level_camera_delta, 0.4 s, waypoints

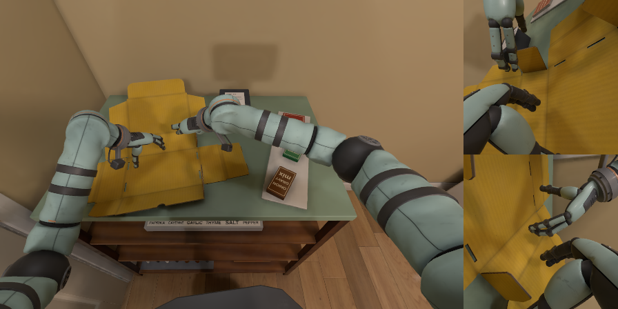R -116 439 473, -7 74 67, -99 0 -10, 81, tips 13 -11 103, 18 88 105, 4 89 105. L -249 485 404, -9 99 7, -66 -1 -75, 81, tips 15 8 104, 17 -89 104, 4 -90 106. Base. Camera 536, 1 76 65, 100 -1 0

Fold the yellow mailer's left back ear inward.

R491481486484515503500t500500500i500501500m500500500 L430465476491466497500t498503500i500500500m499500499 B500500500
